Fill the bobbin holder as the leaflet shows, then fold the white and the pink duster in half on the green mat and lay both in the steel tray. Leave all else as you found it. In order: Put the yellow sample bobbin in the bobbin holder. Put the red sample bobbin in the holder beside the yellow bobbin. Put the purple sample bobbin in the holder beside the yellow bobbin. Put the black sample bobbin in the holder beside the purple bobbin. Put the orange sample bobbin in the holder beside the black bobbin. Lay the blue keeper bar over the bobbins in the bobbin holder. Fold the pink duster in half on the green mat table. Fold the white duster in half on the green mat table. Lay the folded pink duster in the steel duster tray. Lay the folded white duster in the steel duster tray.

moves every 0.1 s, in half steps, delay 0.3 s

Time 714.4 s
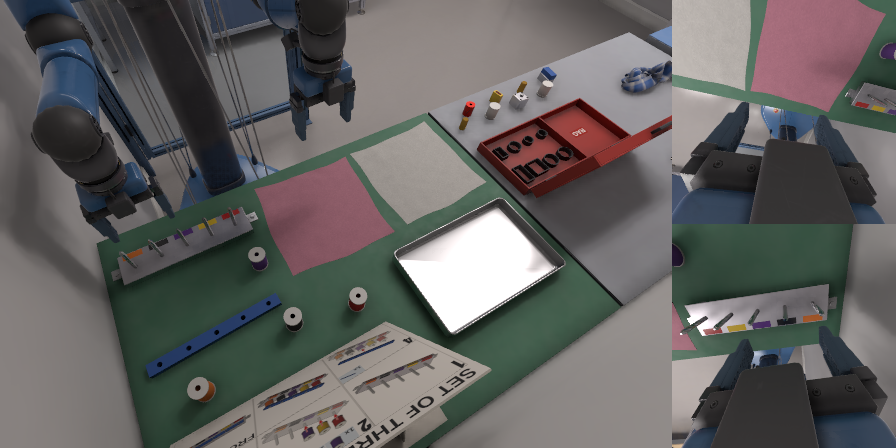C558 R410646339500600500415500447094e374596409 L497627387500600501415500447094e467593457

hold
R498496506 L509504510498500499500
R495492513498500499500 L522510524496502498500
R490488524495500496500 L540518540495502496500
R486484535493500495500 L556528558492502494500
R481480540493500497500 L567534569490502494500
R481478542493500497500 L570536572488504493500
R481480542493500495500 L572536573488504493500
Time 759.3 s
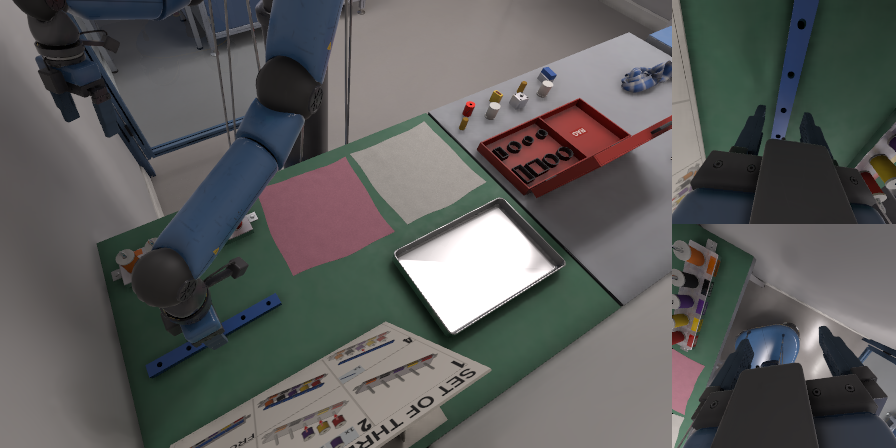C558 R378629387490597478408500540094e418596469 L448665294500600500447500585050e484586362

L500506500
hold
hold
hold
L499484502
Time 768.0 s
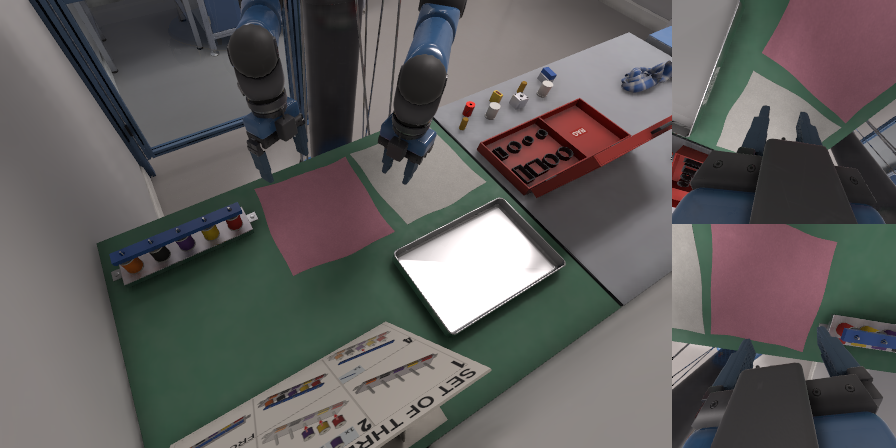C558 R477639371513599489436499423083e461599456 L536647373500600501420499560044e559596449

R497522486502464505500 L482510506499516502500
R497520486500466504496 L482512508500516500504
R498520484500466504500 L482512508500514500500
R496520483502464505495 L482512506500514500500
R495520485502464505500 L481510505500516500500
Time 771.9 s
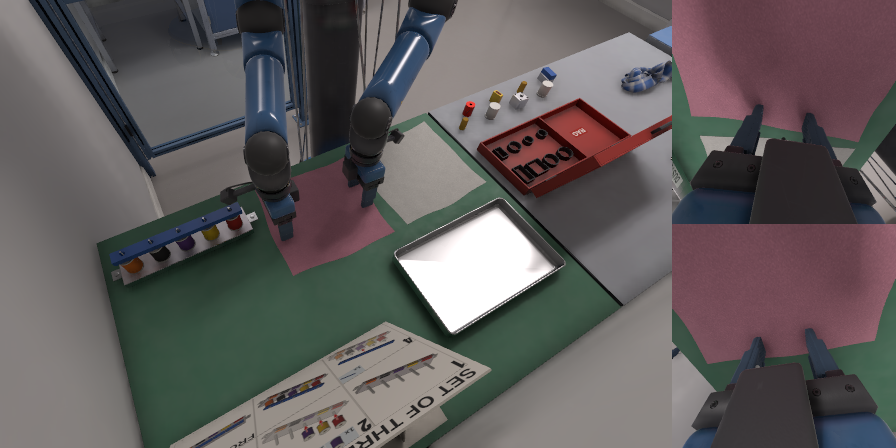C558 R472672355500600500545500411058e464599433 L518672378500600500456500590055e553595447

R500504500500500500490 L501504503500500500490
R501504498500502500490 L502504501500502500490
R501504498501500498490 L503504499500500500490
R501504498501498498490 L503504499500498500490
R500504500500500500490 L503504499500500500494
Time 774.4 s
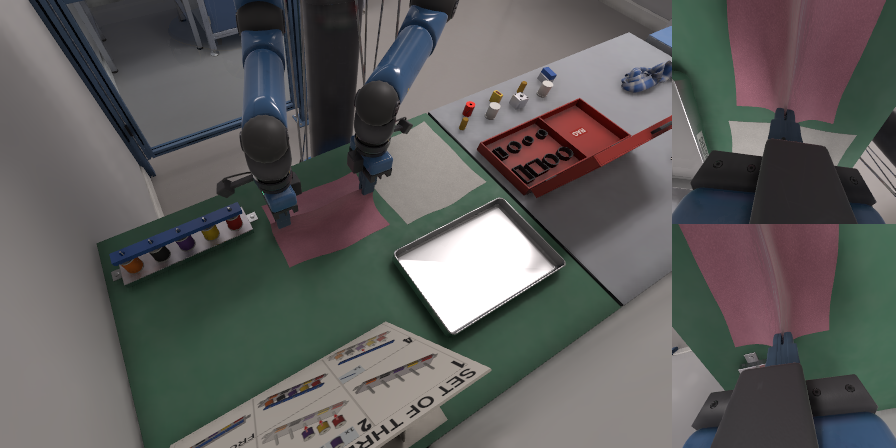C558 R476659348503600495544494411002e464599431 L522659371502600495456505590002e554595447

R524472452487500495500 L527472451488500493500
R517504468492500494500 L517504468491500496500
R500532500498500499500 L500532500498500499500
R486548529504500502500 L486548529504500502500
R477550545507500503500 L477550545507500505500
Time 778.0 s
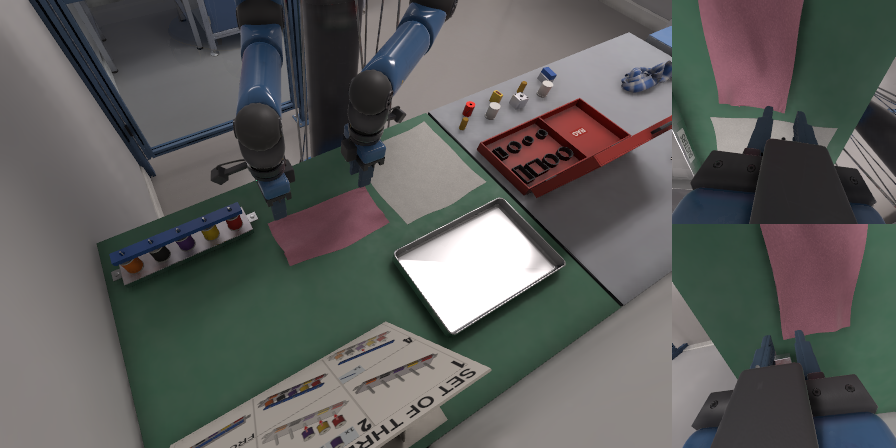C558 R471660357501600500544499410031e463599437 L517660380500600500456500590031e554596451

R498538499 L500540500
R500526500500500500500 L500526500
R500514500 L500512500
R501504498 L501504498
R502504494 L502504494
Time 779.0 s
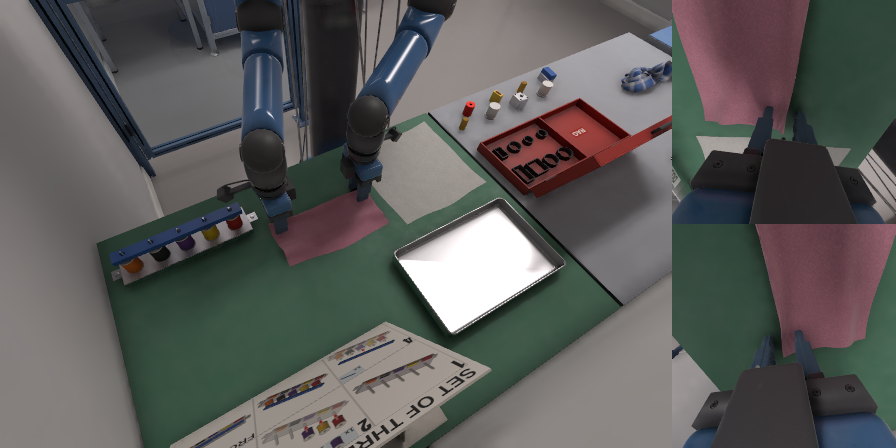C558 R471672356500600500544500410031e463599434 L517672379500600500456500590031e553595448

R502504496 L503504499
hold
R500502500 L503502499
R500498500 L502500501
R500496500500500500495 L500496500500500500495
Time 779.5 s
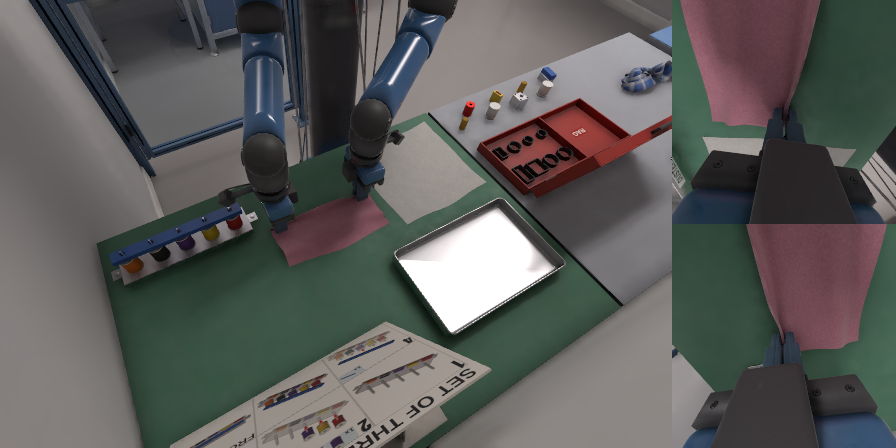C558 R472672354500600500544500410007e464599432 L518672377500600500456500590008e553594446

R499496502
R499496502 L499496502
hold
hold
hold
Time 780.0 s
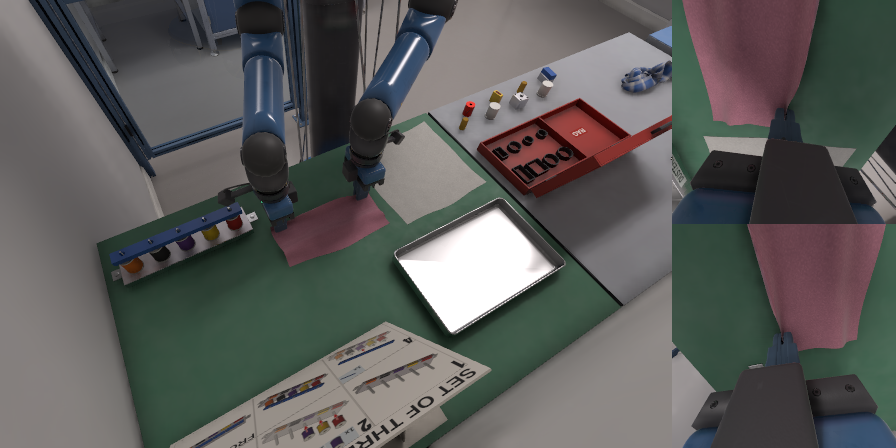C558 R472671354500600500545500410002e464599432 L519671377500600500456500590002e553595447

hold
hold
L502500501
hold
L500500500
hold
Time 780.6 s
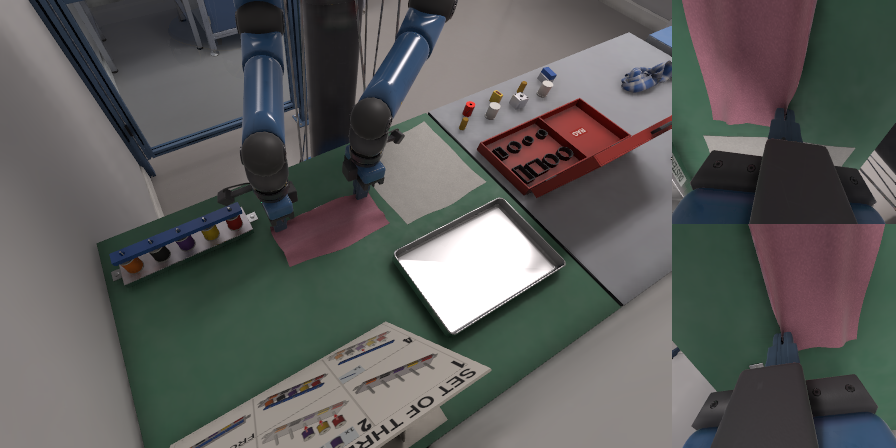C558 R472671354500600500544500410002e464599432 L518671377500600500456500590002e553595447

hold
R493494517 L494494515
R485488531 L485488531
R479492541 L481492542
R477500545 L477498545
R478504543 L479504541
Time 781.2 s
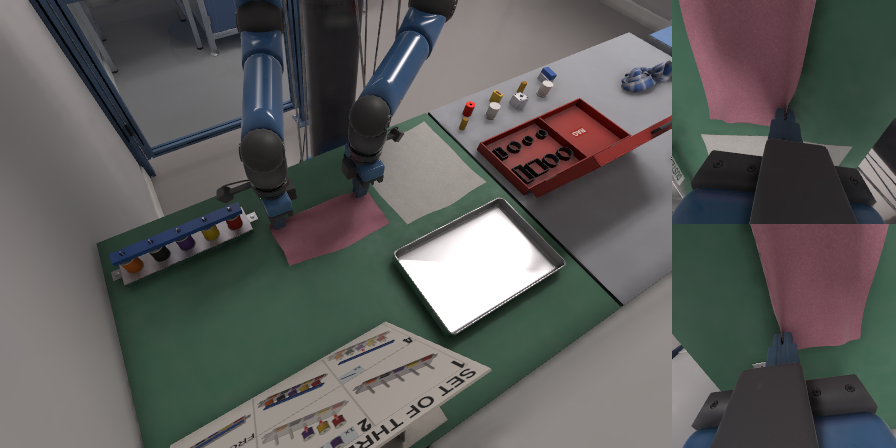C558 R471670355500600500544500410002e463599434 L518671378500600500456500590002e553595448

R484506534 L484506534
R491504518 L491504518
hold
R500500500
hold
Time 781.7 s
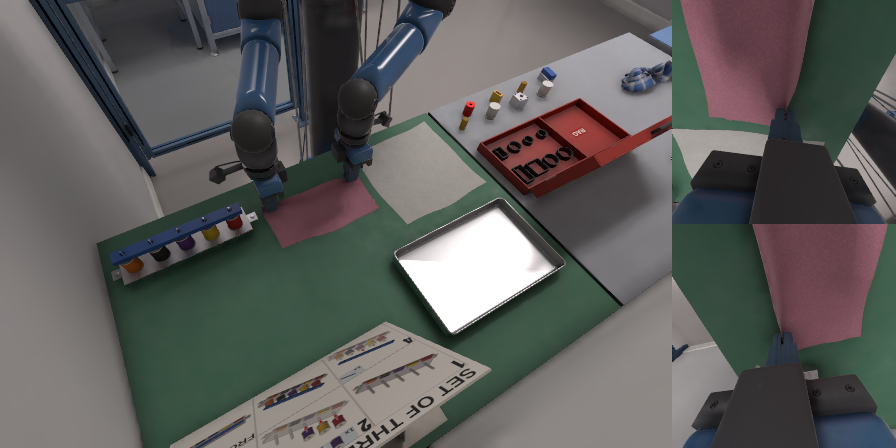C558 R466670367500600500544499410002e462599445 L512670390500600500456500590002e555597455

hold
R505482493 L505482493
R510462480 L509462482498500499500
R520450461496500498500 L520448463496500498500
R530444443493500497500 L528444442493500495500
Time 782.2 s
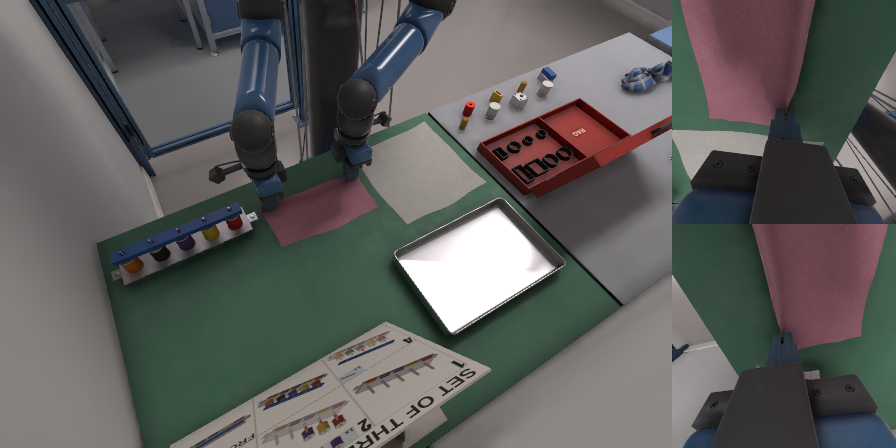C558 R466670367500600500544500410002e462599446 L513670389500600500456500590002e555597456

R535442432491500496500 L535442432492500494500
R536442428492500494500 L536442428490500494500
R536442428490500494500 L537442426490500494500
R536442428490500494500 L536444428490500494500
R538442429490500494500 L535444430487500495500
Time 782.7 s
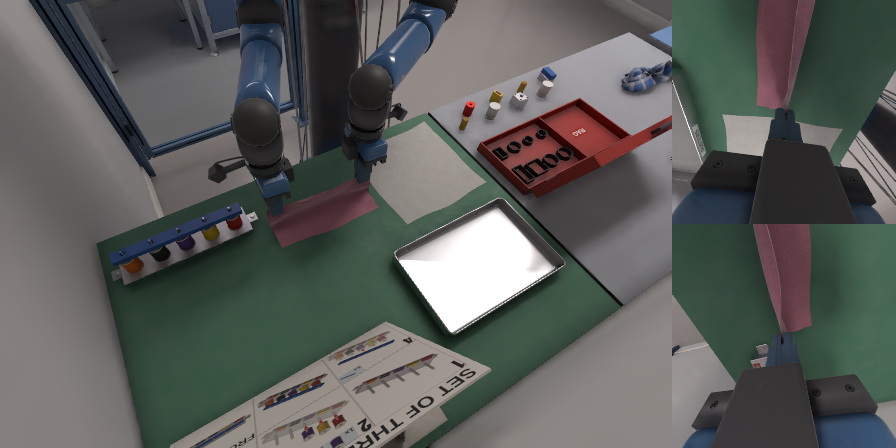C558 R472657355502600495544494411002e463599437 L518657378502600495456505590002e554596451

R534446434489500495500 L534446434489500495500
R526458448491500496500 L528456447492500494500
R519470465493500497500 L520470463493500495500
R509484482 L509486482
L502494496
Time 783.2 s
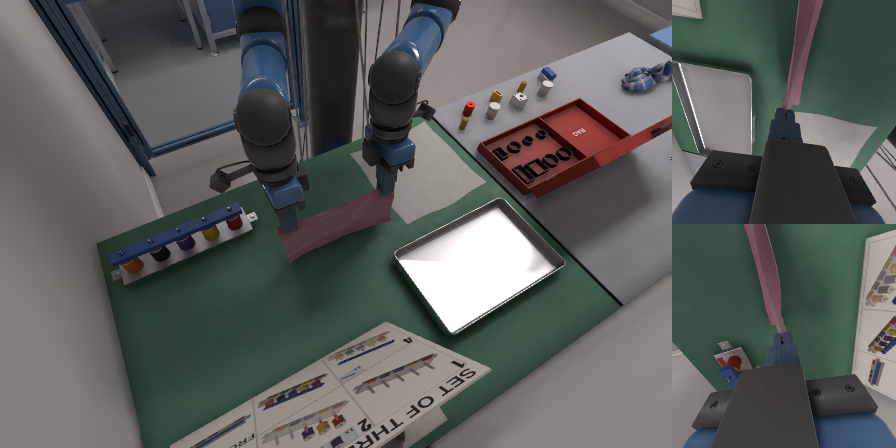C558 R482640333507598484544483412002e466597421 L529640356507599485456517588002e553592440

L499498502
R499500502
hold
hold
R491502518502500501500 L491502518504500502500
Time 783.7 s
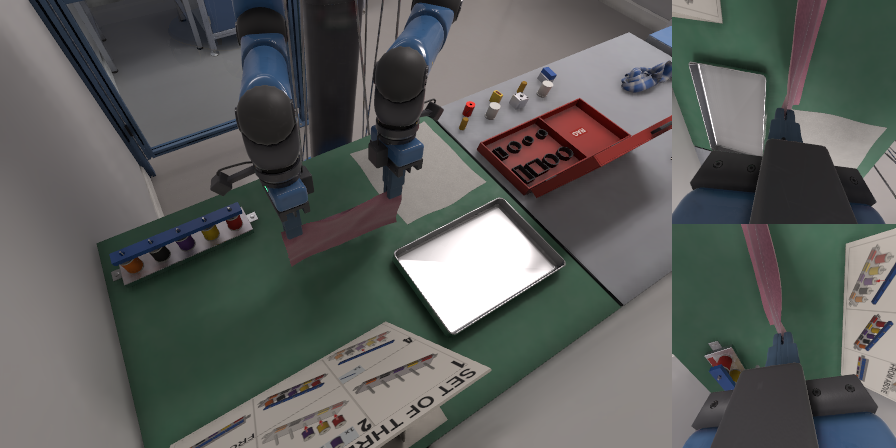C558 R484637330508598482544480412002e467596417 L531637353509598482457520588002e553591437

R480504539506500502500 L479504541505500504500
R467506564509500504500 L467506564508500506500
R459508585513500505500 L459508585513500505500
R453510593514500508500 L455510594513500505500
R453512593514500508500 L453512593514500508500
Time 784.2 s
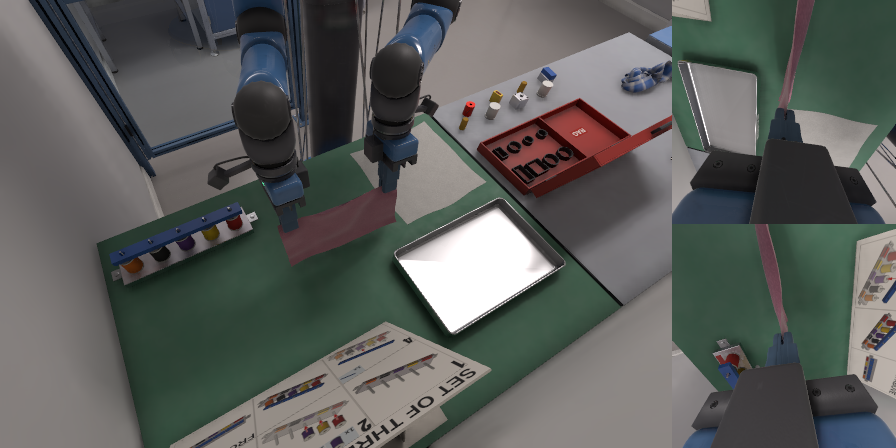C558 R481638335507599485544483412002e466597421 L528638358507599485456516588002e553592440

R460516581514500508500 L458516580514500508500
R472520558513500505500 L470520557514500508500
R497524501509500504500 L499524502
R523526449 L525526450
R537528426 L535528426
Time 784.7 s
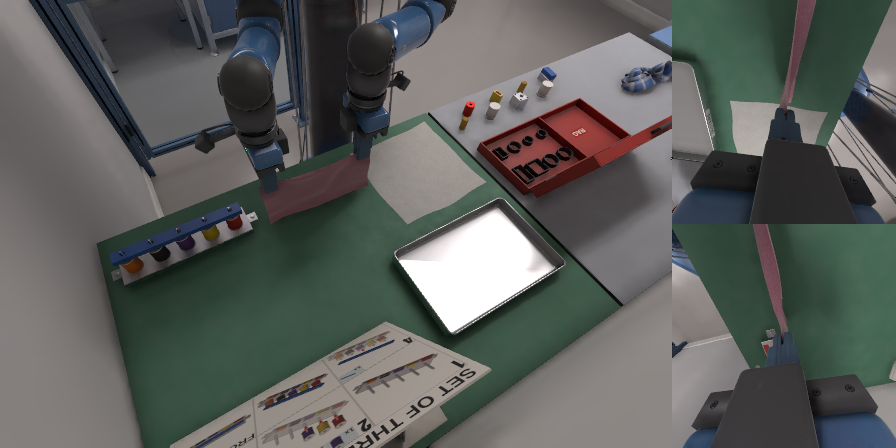C558 R470641359501600497544497410002e463599438 L516641382501600497456503590002e554596452

R539530425 L538530425
R535534432 L536534435
R530540443 L530540443
R525546454 L524546452
R520552461 L521552459
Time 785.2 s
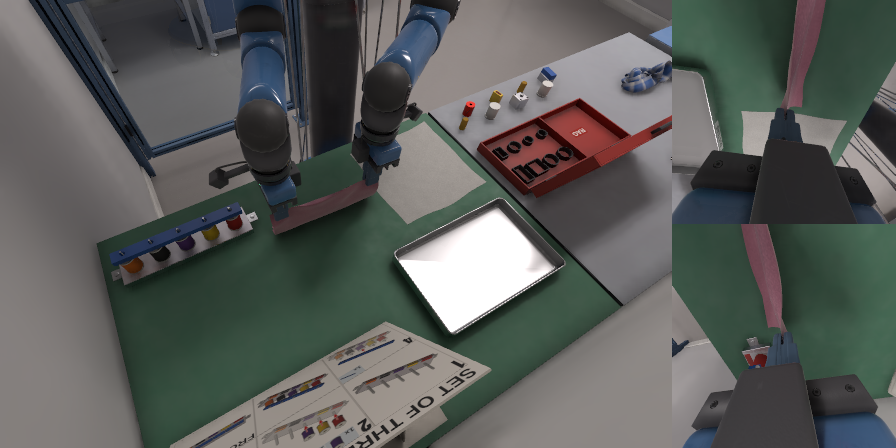C558 R476649345500600501544501410002e465598426 L523650368499600501456499590002e553594443

R516556466 L518556466
R515558469 L515558469
R513550475 L513550475
R509536482 L509536482
R506518492 L505518493
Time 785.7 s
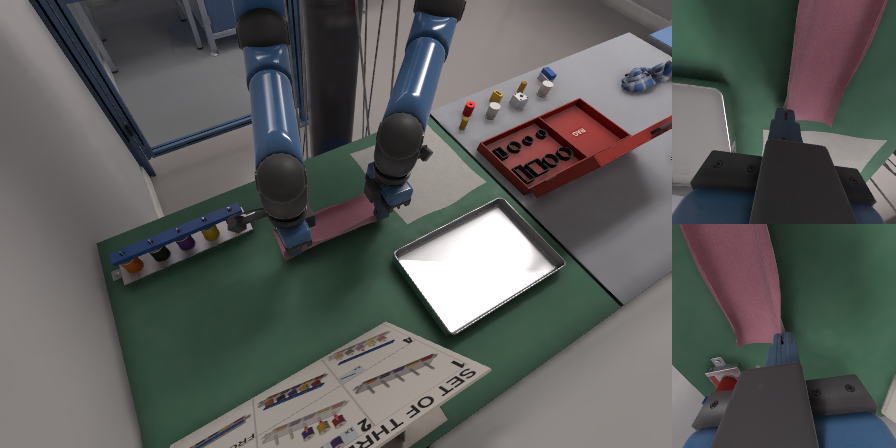C558 R482664333500600500544500410002e468594412 L529664356500600500456500590002e553588431

L500510504
hold
hold
hold
L500500500
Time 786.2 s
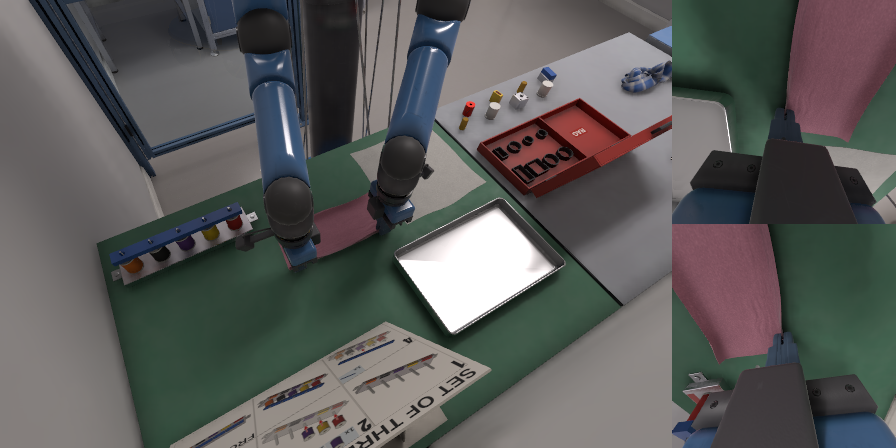C558 R484671330500600500544500410002e470591405 L531671353500600500456500590002e552584425

R500500500500500500529 L500500500500500500529
hold
hold
hold
hold
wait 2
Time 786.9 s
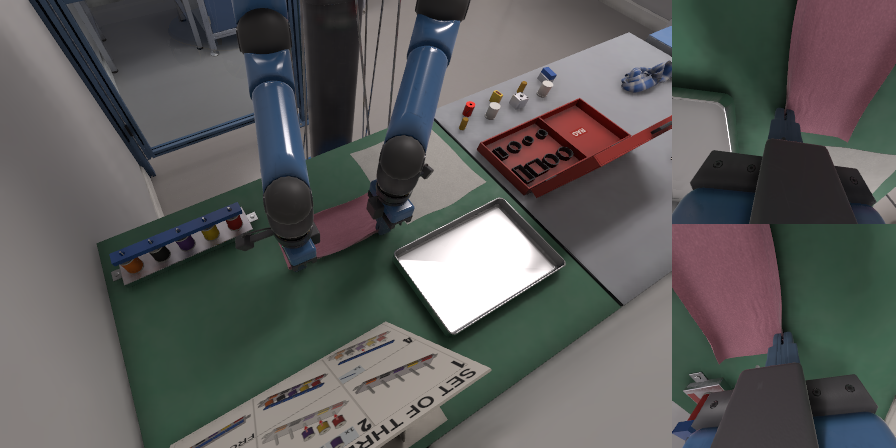C558 R484671330500600500544500410002e470591406 L530671353500600500456500590004e552584425

hold
R500490500 L501490498
R501472498 L502472496
R506452502500500500503 L506452502500500500503
R513434510 L513434512
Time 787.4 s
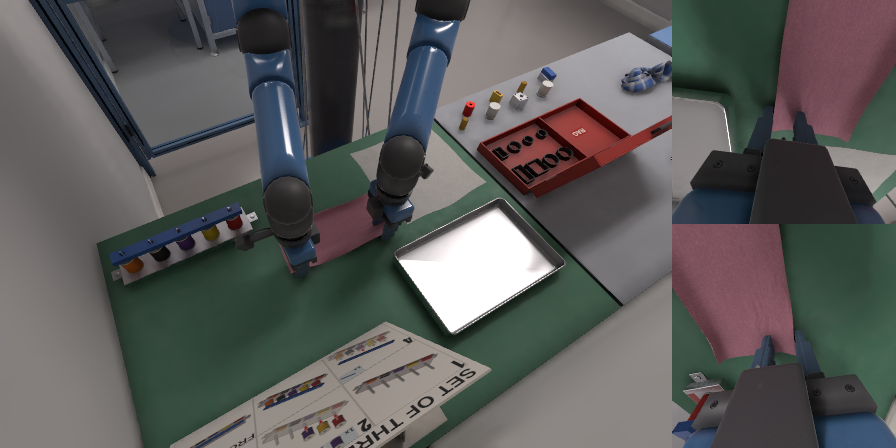C558 R484671330500600500544500410031e470591406 L530671353500600500456500590031e552584425

R528442531500498500506 L527442535500498500506
R549470559 L547470565
R565494579502498501510 L561494583503498499504
R569502585502496501500 L566502588503496499500
R569504585500496500504 L566506588500496500504
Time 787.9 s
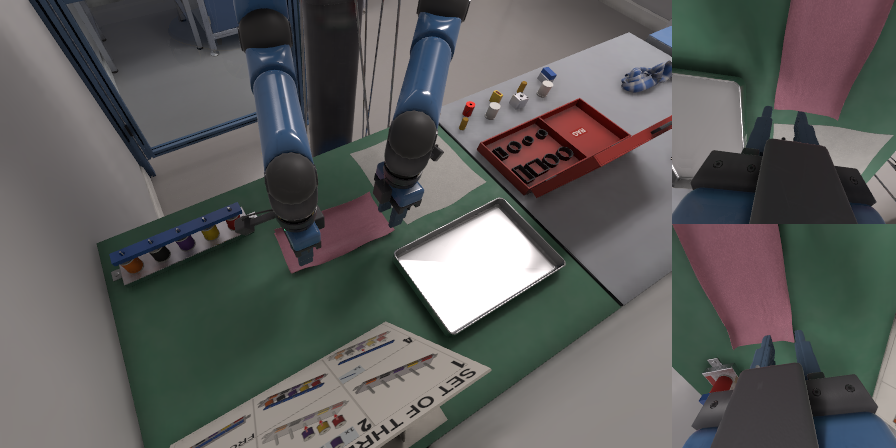C558 R487658332500600500545500411032e470593410 L534658355500600499455500589037e555589433

R568506582 L564506587
R567506579501496498504 L564506587501498498504
R567504579 L563504584501496498500
R568504582500496500504 L563504584500496500504
R568504582 L564506587500496500500
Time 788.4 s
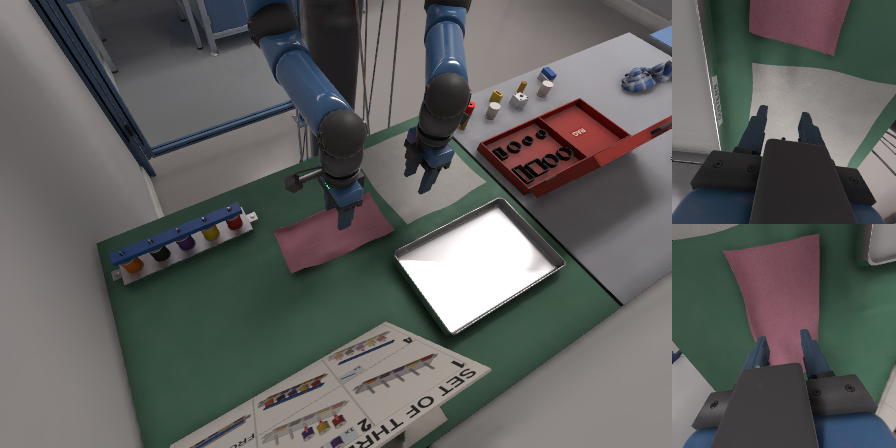C558 R506658355499600499547500412046e471598426 L552658379499600500453500588045e564598458

R567504579503498499503 L563506584501496498503
R563504573503496499500 L558504576
R549504559 L546502562501498498500
R535504540 L534502544
R522502524 L520502525
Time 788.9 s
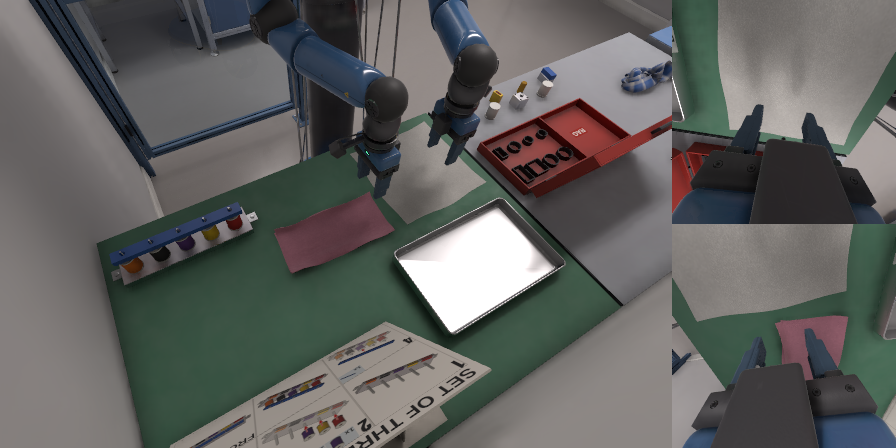C558 R525659377499600500550500413057e470599435 L569659402500600500450500586056e566599483

L507500509
hold
hold
hold
R500516500500498500500 L499518502502498501500
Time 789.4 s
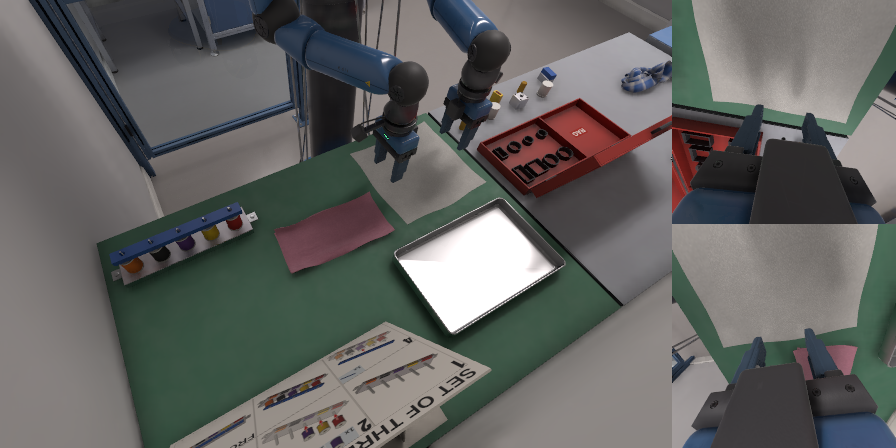C558 R534660387499600500551500414057e471599436 L578659413500600500449500586056e563598492

R498534499 L499536502
R498546499500498500500 L499546502
R499548497 L499548502498498499500
R499538497 L500538500
R498524499498500499494 L500524500500500500495
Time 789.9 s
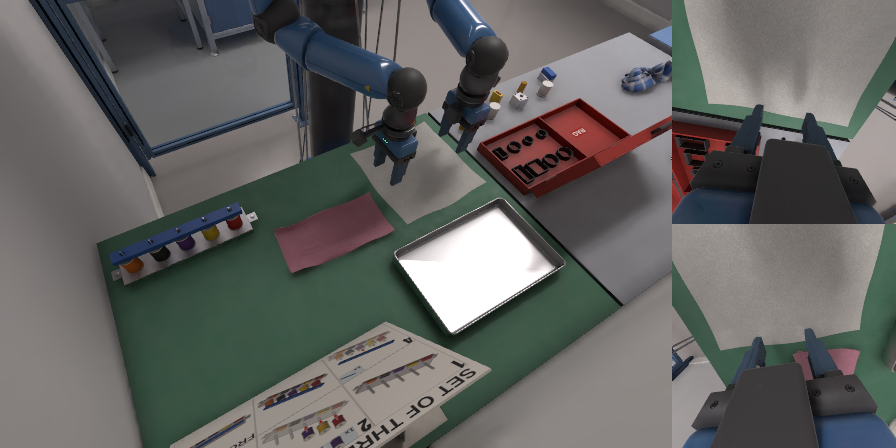C558 R534663387500600500552500414057e472599436 L578664413500600501448499586056e563598491

R499512502 L500512500
R499504502500498500490 L500504500500498500490
R499504502503500499490 L500504500500500500490
R500504500501502498490 L500504500499502502490
R500504500500500500490 L500504500499500502490
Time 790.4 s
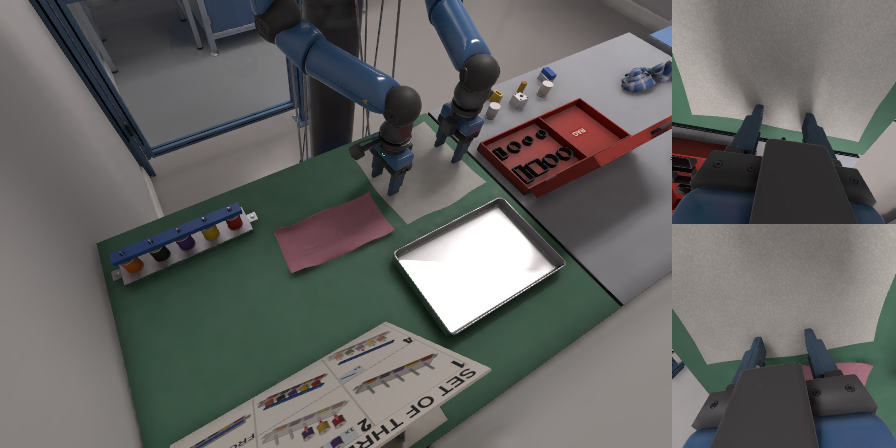C558 R534672386500600499552499415057e472599435 L577672413500600500448500585056e563598490

R500504500500498500490 L500504500500498500490
R501504498500500500490 L500504500500500500490
R501504498500502500490 L500504500500502500490
R500504500500500500490 L501504498500500500490
R500504500500498500490 L503504499500498500490
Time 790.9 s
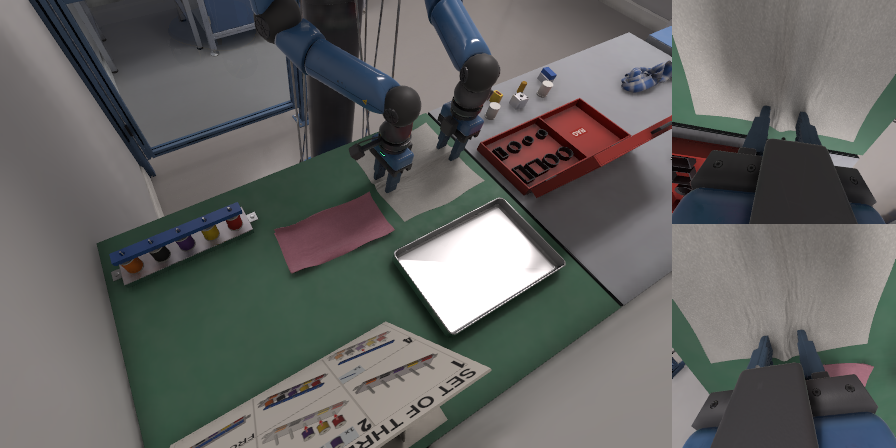C558 R534672387500600500553500415038e472599435 L577672414500600500447500585038e563598490

R500504500500500500493 L502504501500500500493
R500504500500502500490 L500504500500502500490
L500504500500500500494
R500504500500498500495 L501504498500498500495
R500504500500498500495 L500504500500500500500
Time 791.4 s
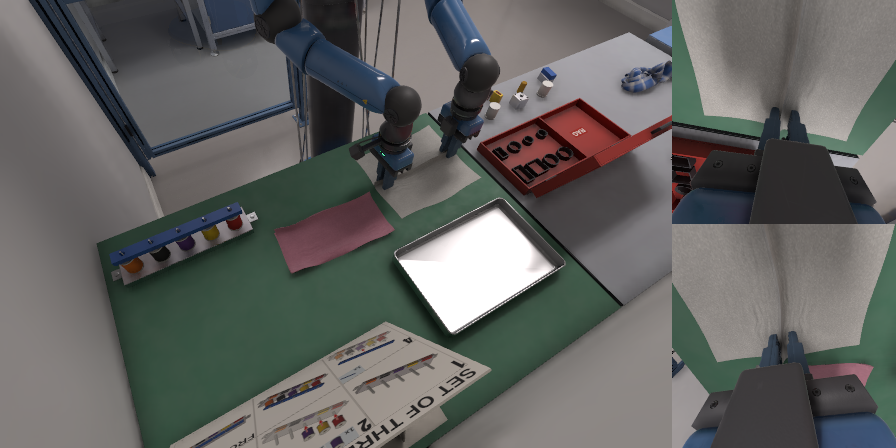C558 R534672387500600500553500415014e472599435 L577672414500600500447500585015e563598490

R501502498501502498500 L500502500
R501500498 L500500500
R501500498500500500500
L499500502500500500495
hold
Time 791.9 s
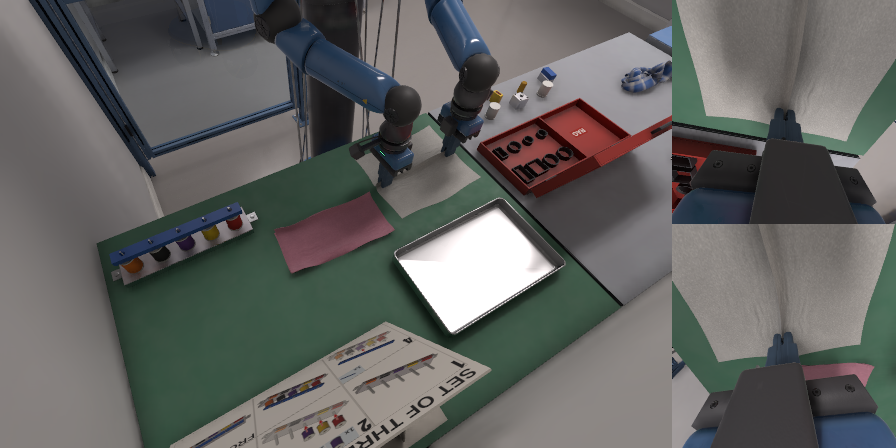C558 R534672387500600500552500415003e472599435 L577672413500600500447500585004e563598490

hold
hold
hold
hold
R502480496 L503480497
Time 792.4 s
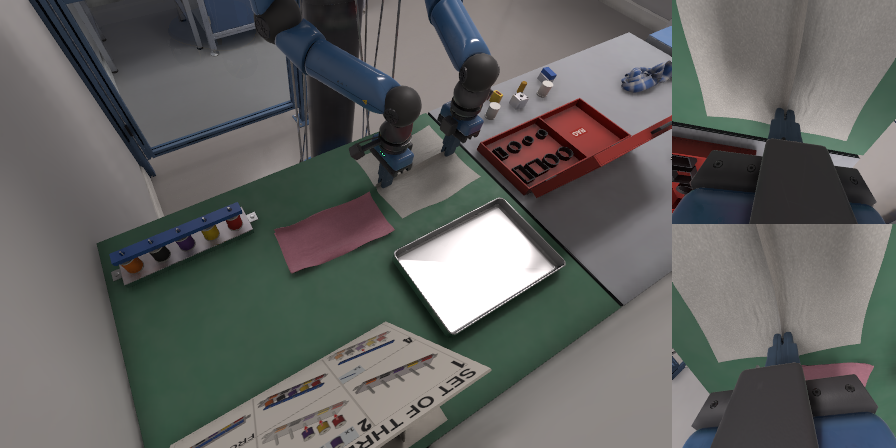C558 R534672387500600500552500415002e472599435 L577672414500600500447500585002e563598491

R506458492498498499500 L506458492
R518444473495500496500 L518446473496500498500
R528440453493500495500 L531440452492500494500
R538438440492500494500 L538438440490500494500
R542438435490500494500 L542438435490500494500
R543438433488500493500 L543438433490500494500
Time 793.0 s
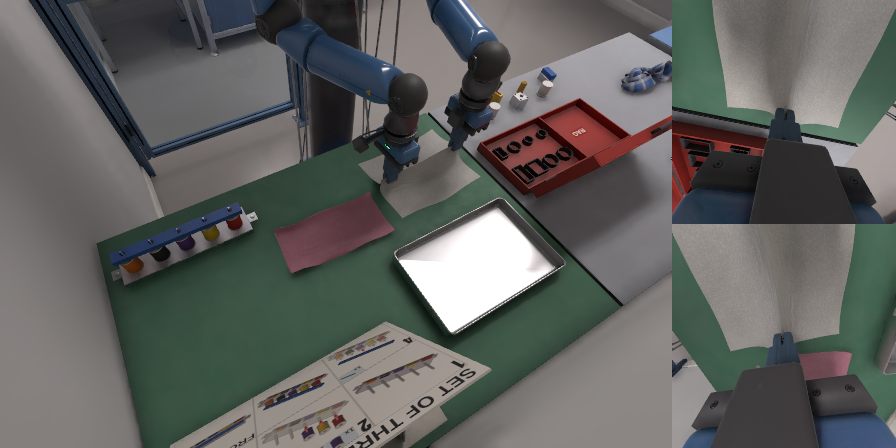C558 R536662382502600497552497415002e473599435 L580662409501600498447503585002e563598489

R539438436488500493500 L542440435490500492500
R534442445490500494500 L536442444490500492500
R525450461491500496500 L525450461490500494500
R495484507 L494484508
R467518554500500500500 L467518554502500501500
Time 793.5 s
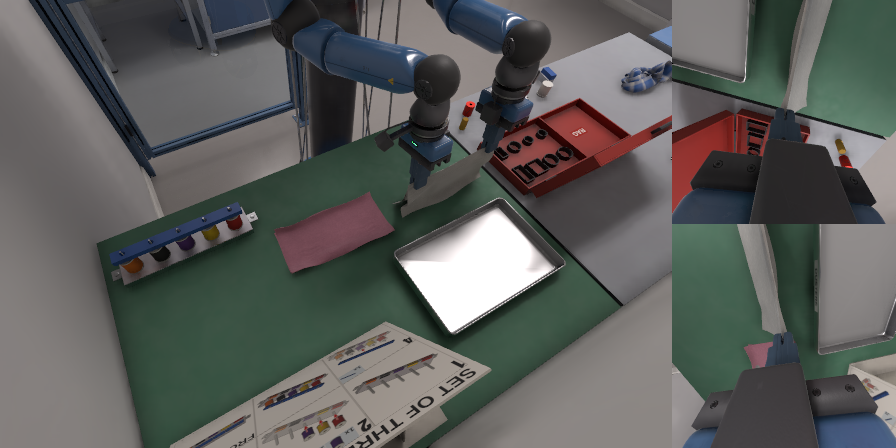C558 R547645364508599487552485416002e482596426 L591645391508599488448514584002e565599476

R454534574504500502500 L452532573506500502500
R452536575505500504500 L452534575505500504500
R454540570507500505500 L456540570505500504500
R461546562508500506500 L461546562507500505500
R469554550508500506500 L468554552510500506500
